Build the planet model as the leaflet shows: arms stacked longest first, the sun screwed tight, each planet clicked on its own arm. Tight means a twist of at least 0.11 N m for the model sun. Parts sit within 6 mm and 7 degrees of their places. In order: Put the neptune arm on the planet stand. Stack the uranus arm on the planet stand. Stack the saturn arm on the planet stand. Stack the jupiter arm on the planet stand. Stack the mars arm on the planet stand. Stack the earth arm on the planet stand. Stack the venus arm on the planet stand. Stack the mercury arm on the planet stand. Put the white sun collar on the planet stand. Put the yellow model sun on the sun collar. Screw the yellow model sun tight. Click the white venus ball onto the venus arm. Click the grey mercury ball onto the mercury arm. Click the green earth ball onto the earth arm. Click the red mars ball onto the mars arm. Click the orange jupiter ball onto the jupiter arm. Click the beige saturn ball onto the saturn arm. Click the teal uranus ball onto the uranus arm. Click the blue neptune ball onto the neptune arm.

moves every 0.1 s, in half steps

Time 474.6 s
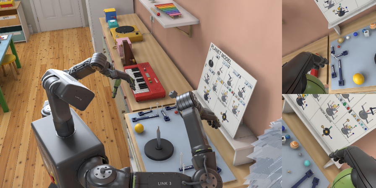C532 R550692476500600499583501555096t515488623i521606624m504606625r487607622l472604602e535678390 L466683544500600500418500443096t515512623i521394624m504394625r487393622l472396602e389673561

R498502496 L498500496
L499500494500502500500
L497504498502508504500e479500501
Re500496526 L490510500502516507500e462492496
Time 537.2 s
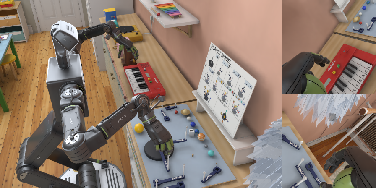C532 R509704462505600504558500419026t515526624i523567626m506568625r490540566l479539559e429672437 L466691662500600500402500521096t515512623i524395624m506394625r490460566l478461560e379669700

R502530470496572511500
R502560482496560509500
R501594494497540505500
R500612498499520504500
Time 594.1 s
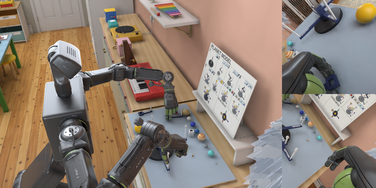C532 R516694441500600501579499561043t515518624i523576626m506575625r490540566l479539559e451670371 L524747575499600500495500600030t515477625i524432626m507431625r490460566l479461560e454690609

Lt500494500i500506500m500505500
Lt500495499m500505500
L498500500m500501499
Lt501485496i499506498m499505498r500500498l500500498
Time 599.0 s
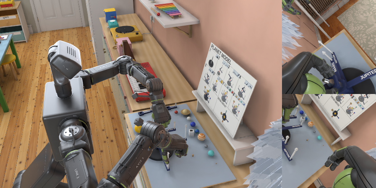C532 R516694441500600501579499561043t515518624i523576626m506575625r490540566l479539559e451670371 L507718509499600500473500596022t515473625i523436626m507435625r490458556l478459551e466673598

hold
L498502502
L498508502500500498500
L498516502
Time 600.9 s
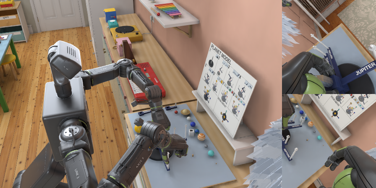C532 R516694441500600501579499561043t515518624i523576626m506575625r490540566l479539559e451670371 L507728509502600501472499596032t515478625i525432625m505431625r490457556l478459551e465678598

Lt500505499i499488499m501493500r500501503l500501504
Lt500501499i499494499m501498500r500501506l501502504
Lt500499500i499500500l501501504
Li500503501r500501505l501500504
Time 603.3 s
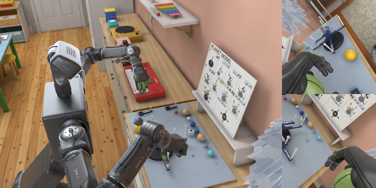C532 R516694441501600501579499561043t515518624i523576626m506575625r490540566l479539559e451671371 L484709585500600499464501593043t515482624i524424625m506424625r490460566l478461560e409673631

L498614508e487514501
L500608498e498518500
L498592498
L498574498
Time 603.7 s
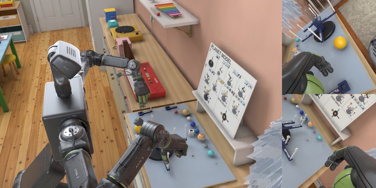C532 R516694441500600501579499561043t515518624i523576626m506575625r490540566l479539559e451670371 L484732586500600500464500593043t515482624i524424625m506424625r490460566l478461560e408677631

L498548500
L500520500
hold
hold
hold
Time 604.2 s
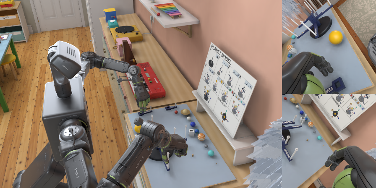C532 R516694441500600501579499561043t515518624i523576626m506575625r490540566l479539559e451670371 L484739586500600500464500593043t515482624i524424625m506424625r490460566l478461560e409679631

L498498500
hold
L498504500
L500512500
L500520500
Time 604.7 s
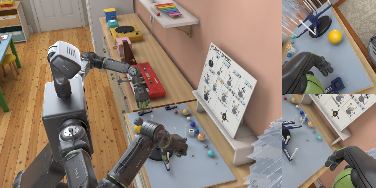C532 R516694441500600501579499561043t515518624i523576626m506575625r490540566l479539559e451670371 L484741586500600500464500593043t515482624i524424625m506424625r490460566l478461560e409679631

L500526500
L498528500
L498524500
L498514500
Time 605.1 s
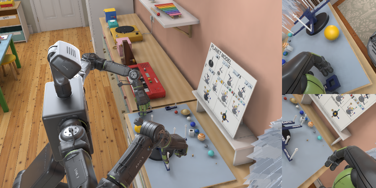C532 R516694441500600501579499561043t515518624i523576626m506575625r490540566l479539559e451670371 L484746586500600500464500593043t515482624i524424625m506424625r490460566l478461560e410681631

L500506500
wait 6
L500498500
hold
hold
hold
Lt500495500i500505500m500505500
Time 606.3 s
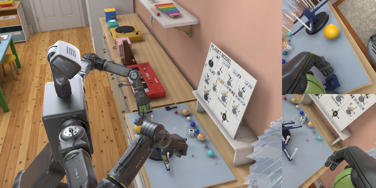C532 R516694441500600501579499561043t515518624i523576626m506575625r490540566l479539559e451670371 L484747586500600500464500593042t515482624i524424625m506424625r490460566l478461560e410681631

L498498500500498500500
L498498500500500500500i500505500m500505500
Lt500496500i500505500m500505500
L500500500t500496500i500505500m500505500
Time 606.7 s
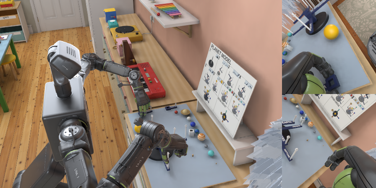C532 R516694441500600501579499561043t515518624i523576626m506575625r490540566l479539559e451670371 L484747586500600500464500593030t515476624i524431625m506431625r490460566l478461560e410681631

Lt500496500i500505500m500505500
Lt500496500i500505500m500505500
Lt500498500i500505500m500505500
Lt500496499i500502499m500502499
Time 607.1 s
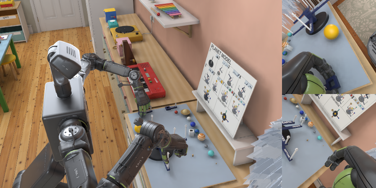C532 R516694441500600501579499561043t515518624i523576626m506575625r490540566l479539559e451670371 L484747586500600500464500593025t515476625i524436626m506435626r490460566l478461560e410681631

Lt501485496i499505498m500506497r500500498l501499498
Lt502475492i498509496m499509495r500500497
L498496500t503473491i498511496m499511495l501499497
L498488500i498512497m499512496r500500497
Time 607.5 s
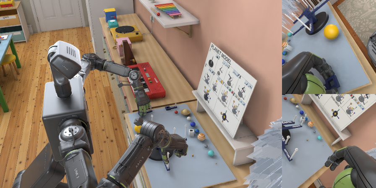C532 R516694441500600501579499561043t515518624i523576626m506575625r490540566l479539559e451670371 L484746586500600500464500593022t515473624i523435625m506435625r490460563l479460557e410681631

L500480500r500500497l501500498
L500476500t502476492i499513496m500512495l500500498
L498476500r500500497l500500498
L498484500
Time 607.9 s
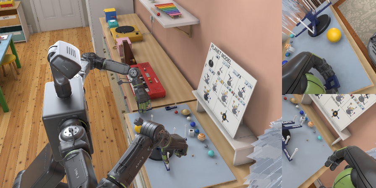C532 R516694441500600501579499561043t515518624i523576626m506575625r490540566l479539559e451670371 L484742586500600500464500593022t515473624i524436625m507436625r490460560l479460555e409680631

Lt502475492i498512496r500499497l500499498
L500498500
hold
L500494500r500499498l500499498
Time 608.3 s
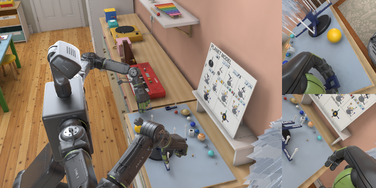C532 R516694441500600501579499561043t515518624i523576626m506575625r490540566l479539559e451670371 L484742586500600500464500593022t515473624i523436625m507436625r490459558l478459553e409680631

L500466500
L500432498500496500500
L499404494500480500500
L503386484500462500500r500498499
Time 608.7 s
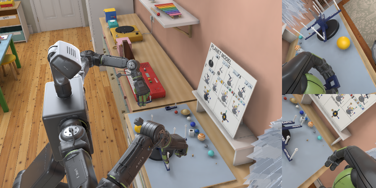C532 R516694441500600501579499561043t515518624i523576626m506575625r490540566l479539559e451670371 L485726585500600500455500589022t515473624i523436625m507436625r490458556l478458551e407677632

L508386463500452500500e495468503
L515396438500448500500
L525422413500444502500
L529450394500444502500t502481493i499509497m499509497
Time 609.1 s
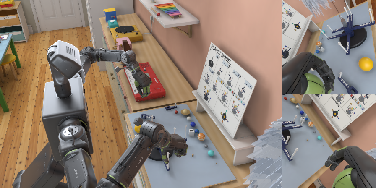C532 R515694441500600501579499561043t515518624i523576626m506575625r490540566l479539559e451670371 L489707570499600500424499565000t516454619i522445622m506446621r490457556l478458551e411671631

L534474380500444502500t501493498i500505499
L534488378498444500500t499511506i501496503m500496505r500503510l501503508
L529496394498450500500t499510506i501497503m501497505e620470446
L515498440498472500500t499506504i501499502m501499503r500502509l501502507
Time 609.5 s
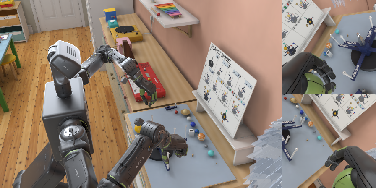C532 R516694441500600501579499561043t515518624i523576626m506575625r490540566l479539559e451670371 L496704546499600500406499534004t515462624i523442625m506443625r490460564l479461558e436666623

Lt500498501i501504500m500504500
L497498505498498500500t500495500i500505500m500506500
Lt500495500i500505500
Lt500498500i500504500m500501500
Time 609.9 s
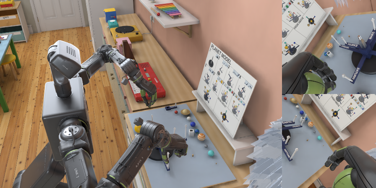C532 R516694441500600501579499561043t515518624i523576626m506575625r490540566l479539559e451670371 L496704546499600499405499532000t515458625i524447626m506449626r490460566l479461559e438665622

Lt501489496i499506498m499505497r500500498l500499499
L496514509496498501500t501492497i499502499m500503498r500500499
L493540525487494503500t500505500i500492500m500492500
L489566541476488507500t500520501i500482501m501480501r500500501l500500501
